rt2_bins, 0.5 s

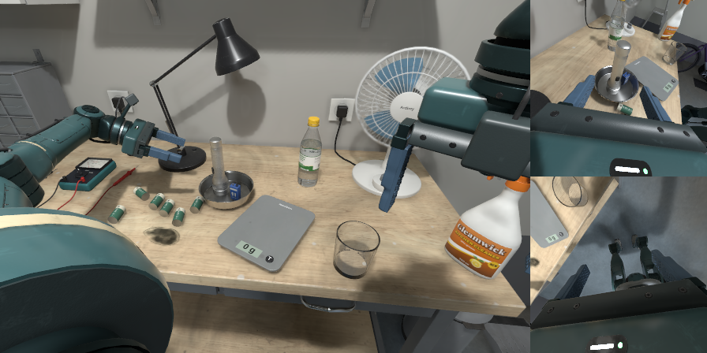R 350 43 319, 0 0 -100, 0 -100 0, 110. L 422 636 165, 68 -60 -42, -66 -75 -1, 80. Camera 97 58 494, 63 54 -55, 65 -76 0

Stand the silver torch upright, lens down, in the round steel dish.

0 128 128 128 128 128 128 0 117 137 134 128 128 128 69
